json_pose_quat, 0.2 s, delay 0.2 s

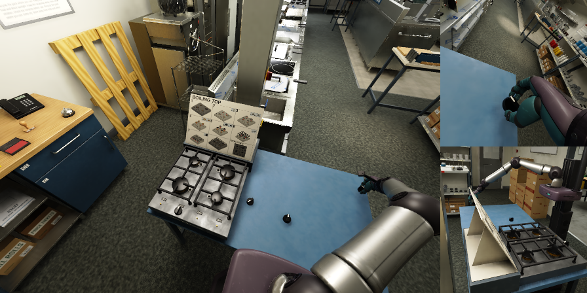R 689 -387 53, 0 0 -100, 94 -35 0, 29, tips 15 25 124, 24 70 125, 6 69 125, -10 40 60, -21 39 55. Base. Camera 17 179 887, 62 23 -75, 35 -94 0
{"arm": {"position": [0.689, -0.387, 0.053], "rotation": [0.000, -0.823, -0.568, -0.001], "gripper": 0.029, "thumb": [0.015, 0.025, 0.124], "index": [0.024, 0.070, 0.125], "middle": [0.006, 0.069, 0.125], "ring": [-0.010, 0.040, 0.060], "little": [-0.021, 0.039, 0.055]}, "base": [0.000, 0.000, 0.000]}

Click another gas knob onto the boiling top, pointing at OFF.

{"arm": {"position": [0.617, -0.344, 0.114], "rotation": [0.000, -0.874, -0.485, 0.002], "gripper": 0.015, "thumb": [0.017, 0.047, 0.117], "index": [0.022, 0.058, 0.122], "middle": [0.006, 0.058, 0.121], "ring": [-0.010, 0.040, 0.058], "little": [-0.021, 0.040, 0.052]}}
